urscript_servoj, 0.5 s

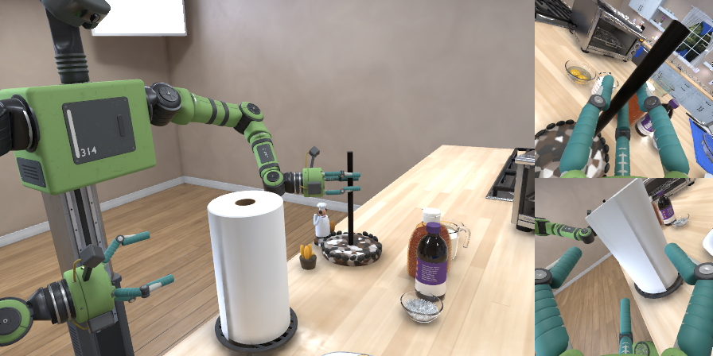R joints 65 65 -109 105 -153 -43 29, 425 -105 224, 27 96 0, 96 -27 1, 102. L joints 36 76 -78 108 -39 -75 6, 517 497 225, 85 53 0, 26 -42 87, 31. Torso joints 926. Camera 960 -456 545, -60 75 -28, 79 60 -7
servoj([1.1403, 1.1367, -1.9047, 1.8343, -2.6664, -0.7436, 0.5141]) # right
rq_move(0) # right
servoj([0.6282, 1.3222, -1.3674, 1.8836, -0.6745, -1.3032, 0.0970]) # left
rq_move(178) # left
set_torso([0.926])

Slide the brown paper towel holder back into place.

servoj([1.1406, 1.1346, -1.9039, 1.8365, -2.6652, -0.7386, 0.5131]) # right
servoj([0.6304, 1.3208, -1.3613, 1.8513, -0.6607, -1.2951, 0.1042]) # left
rq_move(236) # left
